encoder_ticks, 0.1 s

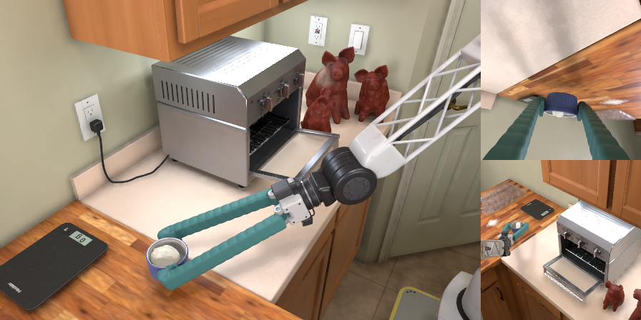R joints -42 9 125 1 -19 -1, 758 620 998, 68 60 -42, -66 75 -1, 89. Torso joints 181. Camera 316 1033 1641, 45 -70 -56, -84 -54 0
1573,2152,3468,2056,1831,2037,89,181

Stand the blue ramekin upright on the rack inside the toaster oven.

1575,2147,3472,2059,1831,2035,81,181
